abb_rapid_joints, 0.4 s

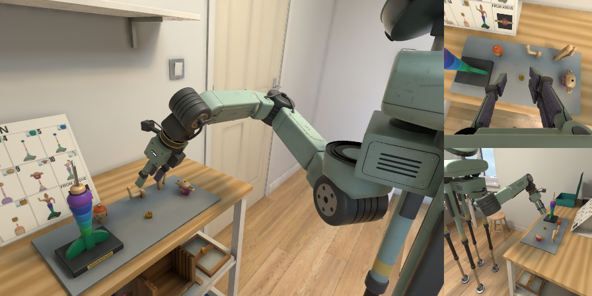R joints 44 106 -70 126 -99 91 80, 686 145 158, 55 3 -83, 6 -100 0, 43. Torso joints 602. Base. Camera 214 548 498, 48 -79 -39, -84 -54 5
MoveAbsJ [44.3,105.6,-69.7,126.3,-98.7,91.3,80.4], vmax, fine, tool0;
g_MoveTo 43.4;
Set_torso [601.6];
Set_base [0.0,0.0,0.0];

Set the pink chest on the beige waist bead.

MoveAbsJ [60.9,99.6,-72.7,136.5,-108.8,86.7,78.4], vmax, fine, tool0;
Set_base [-0.1,0.1,0.0];
